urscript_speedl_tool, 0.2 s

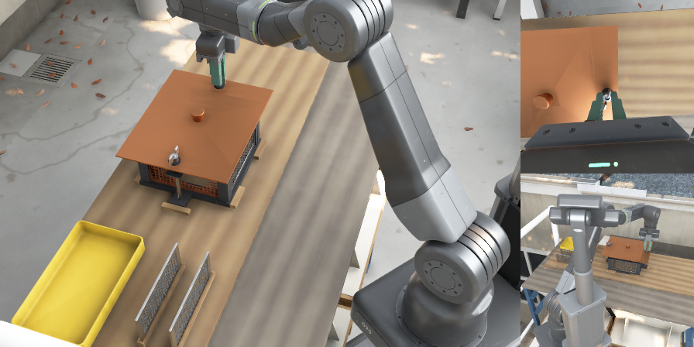R -94 886 1106, 0 100 0, 29 0 96, 14. Camera 1894, -1 73 68, 100 1 0

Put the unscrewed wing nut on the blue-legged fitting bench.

speedl(in_tool([0.000, -0.001, -0.010, 0.00, 0.00, 0.00]), a=5)
rq_move(254)
